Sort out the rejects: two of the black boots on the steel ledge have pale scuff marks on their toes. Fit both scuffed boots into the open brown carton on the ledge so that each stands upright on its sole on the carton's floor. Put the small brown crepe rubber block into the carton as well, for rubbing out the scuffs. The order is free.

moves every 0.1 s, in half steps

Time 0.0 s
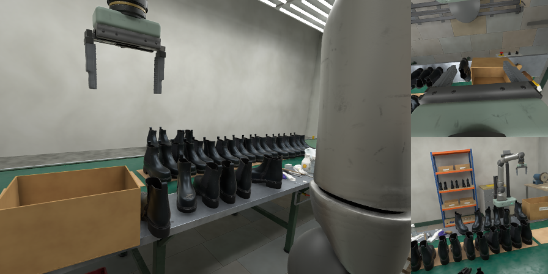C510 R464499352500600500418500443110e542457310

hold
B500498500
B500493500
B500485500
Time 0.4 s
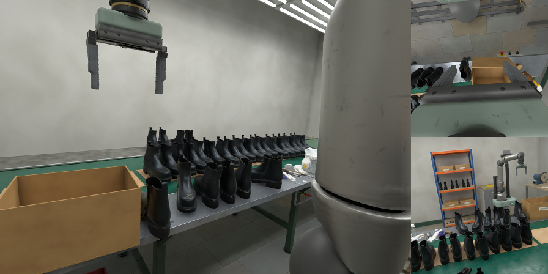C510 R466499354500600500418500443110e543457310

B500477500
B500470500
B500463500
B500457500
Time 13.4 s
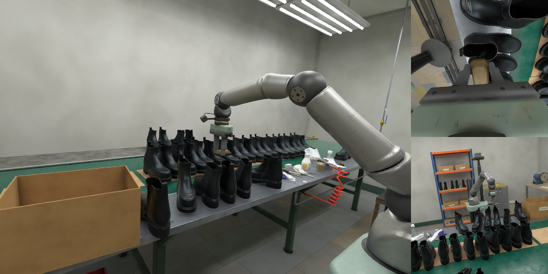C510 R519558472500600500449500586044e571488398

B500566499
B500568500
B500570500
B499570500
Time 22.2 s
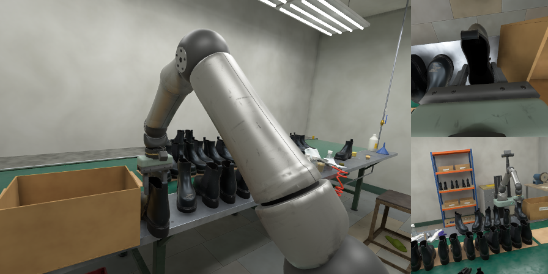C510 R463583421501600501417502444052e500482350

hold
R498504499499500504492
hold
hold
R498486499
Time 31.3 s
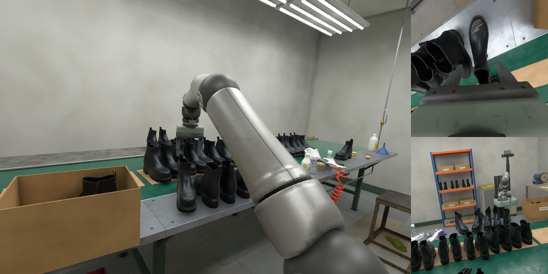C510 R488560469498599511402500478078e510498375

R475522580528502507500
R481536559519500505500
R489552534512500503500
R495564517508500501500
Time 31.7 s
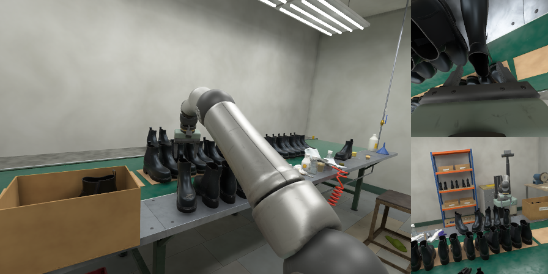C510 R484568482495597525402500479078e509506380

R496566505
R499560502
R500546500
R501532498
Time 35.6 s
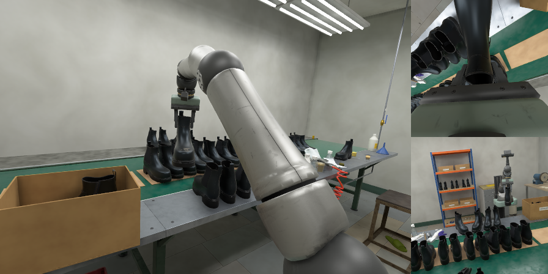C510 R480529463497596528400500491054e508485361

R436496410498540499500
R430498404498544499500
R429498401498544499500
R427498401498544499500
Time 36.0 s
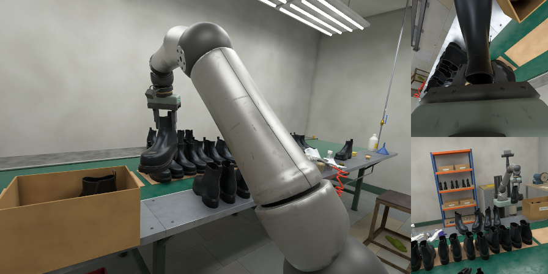C510 R465529443507596527403500523054e500479345

R429498401500544500500
R427496401500544500500
R428496399497544501500e460508450
R427498401500544500500
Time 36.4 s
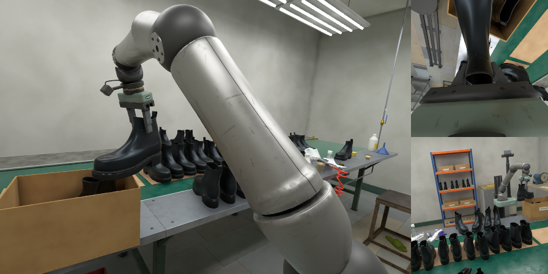C510 R449529421515596523416500555054e491479333

R426498400500546500500
R429498401500544500500
R436498412500540500500
R443498422499534502500
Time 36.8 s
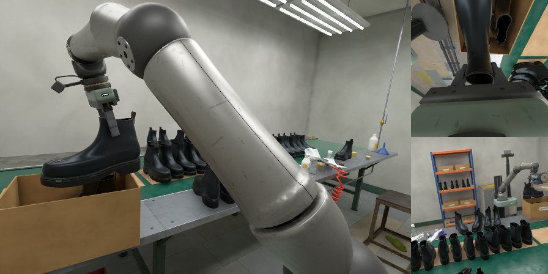C510 R433529400523596517439500579054e483483325

R458500443497526501500
R473498464498516499500
R487498484500508500500
R496498494
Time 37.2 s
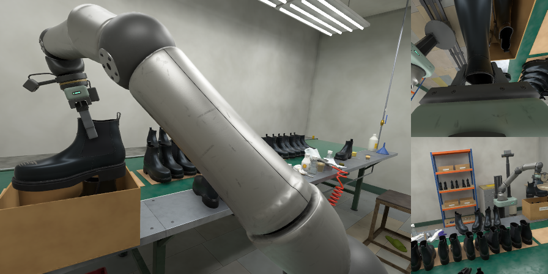C510 R427529391525596513451501587054e479487323

hold
hold
R504518501499500502500
R506542502499502504500
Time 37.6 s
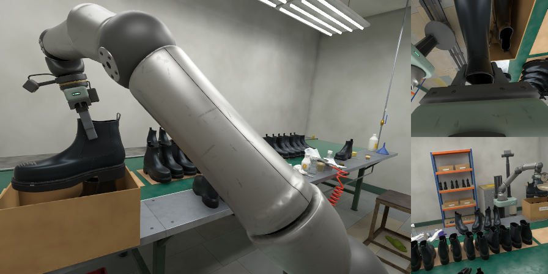C510 R427531391524596513451500587054e479486323

R506564502
R502578501
R501586498
R501588498
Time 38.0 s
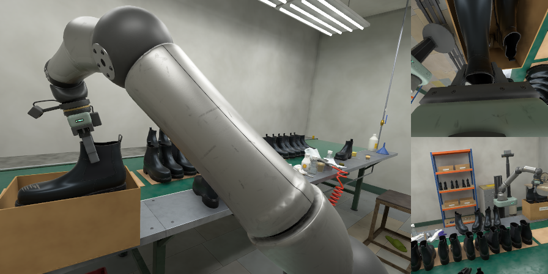C510 R427548391524596513452500588054e478487320

R500588500
R500588500
R501586498
R501580498
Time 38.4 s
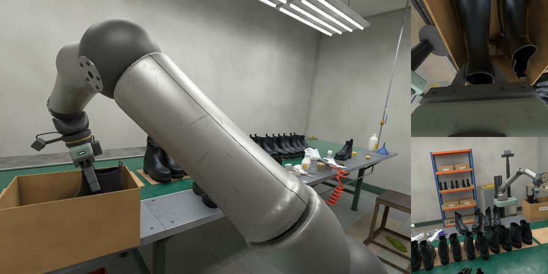C510 R428568391524596513452500588054e474491320

R501564498
R500546500
R500530500e487516499
R500522500
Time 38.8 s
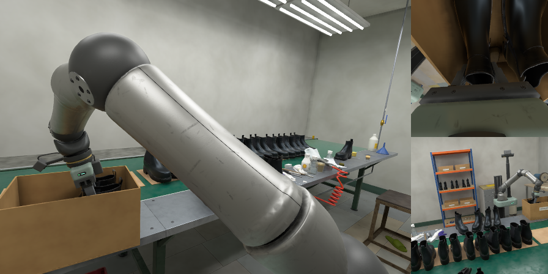C510 R428580391524596513452500588054e471495320

hold
hold
R498498499
hold
R500500500500500500510
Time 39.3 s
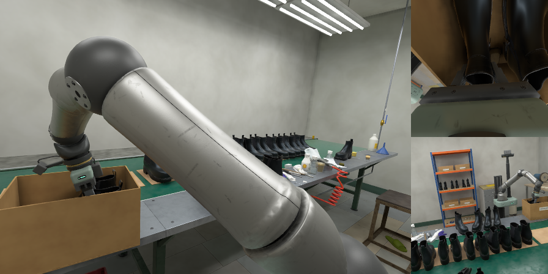C510 R427582391524596513452500588054e470495320

R500500500500500500508
hold
hold
R501498498
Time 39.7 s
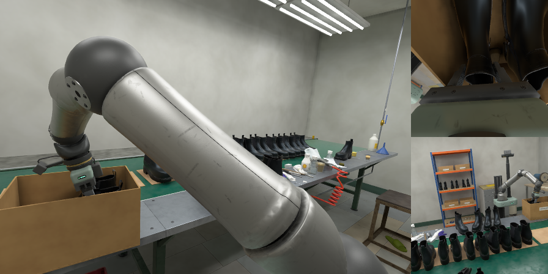C510 R427582391523596513452500588064e470495320

R501478498
R500452500
R502424501
R503404499
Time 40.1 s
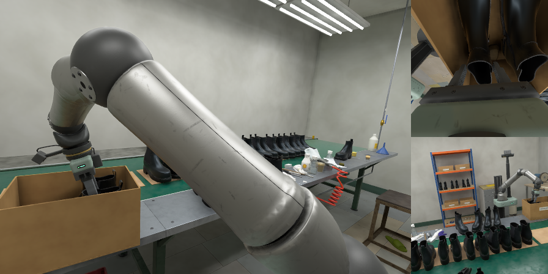C510 R428572391523596513452500588062e473492319

R510390487
R517388474
R523394468
R524406466498500499516
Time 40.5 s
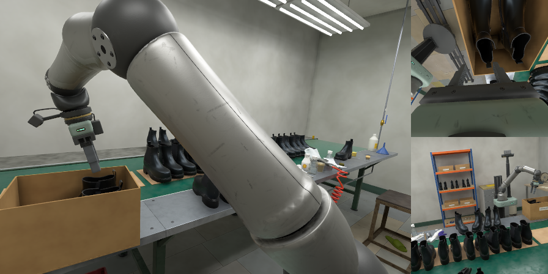C510 R431548386523596513452500588062e482482316

R520430471
R514454482
R507478492
hold
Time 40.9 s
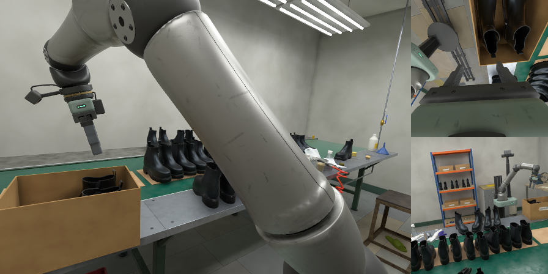C510 R434536382523596512452500588078e487478313

R500500500
hold
hold
hold
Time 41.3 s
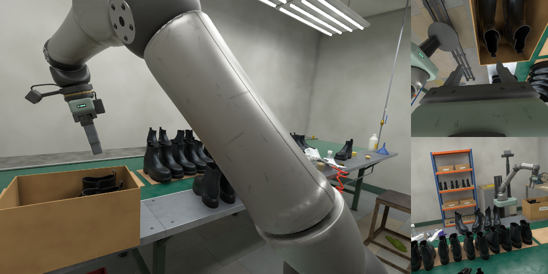C510 R434536382524596512452501588078e487478313

hold
hold
hold
hold
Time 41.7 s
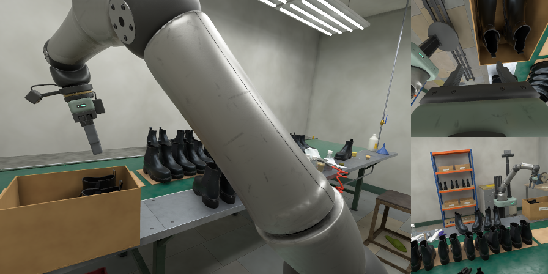C510 R434536382524596512452501588078e487478313

done
